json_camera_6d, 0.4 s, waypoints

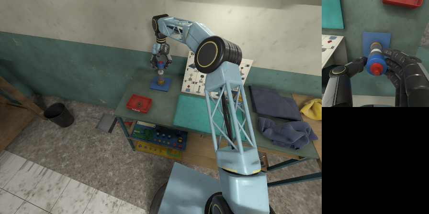R 2 -301 971, 0 60 80, -97 -18 14, 45, tips 0 -33 176, 30 27 177, 0 36 179, -30 27 177. Camera 792, 0 -59 -81
{"arm": {"position": [0.002, -0.301, 0.971], "rotation": [-0.232, 0.778, -0.584, -0.973, -0.185, 0.141], "gripper": 0.045, "thumb": [0.000, -0.033, 0.176], "index": [0.030, 0.027, 0.177], "middle": [0.000, 0.036, 0.179], "ring": [-0.030, 0.027, 0.177]}}

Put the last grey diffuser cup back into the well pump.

{"arm": {"position": [0.001, -0.298, 0.977], "rotation": [-0.231, 0.783, -0.577, -0.973, -0.186, 0.138], "gripper": 0.030, "thumb": [0.000, -0.028, 0.175], "index": [0.030, 0.026, 0.177], "middle": [0.000, 0.026, 0.177], "ring": [-0.030, 0.026, 0.177]}}
